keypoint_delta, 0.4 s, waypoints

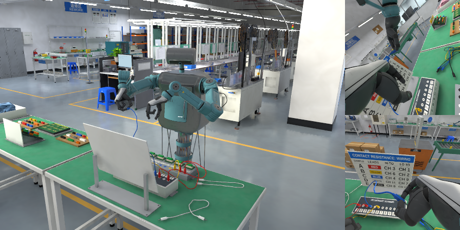R -257 431 1540, 54 81 -24, -74 31 -60, 1, tips 18 35 106, 19 56 108, 7 45 62. L -114 472 1541, -15 99 -7, 94 16 31, 15, tips 15 -26 124, 15 -68 125, 6 -43 74. Base. Camera 832, 0 28 96, 100 -1 0

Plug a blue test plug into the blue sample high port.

R500500500497501497504499503t500516491i504483485m500500500 L437412437443473599438463592t500501500i500500500m500500501
